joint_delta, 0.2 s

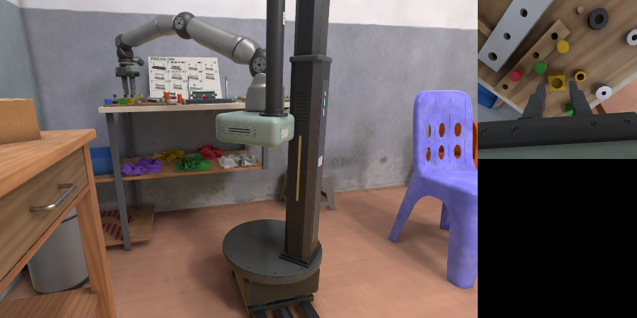R joints -5 58 2 44 -2 78 -91, 739 70 862, 0 0 -100, -99 -12 0, 34. Torso joints 402. Base. Camera -423 909 876, 52 -81 -26, -84 -54 -1

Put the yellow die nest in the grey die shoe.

R500502500505500493500500
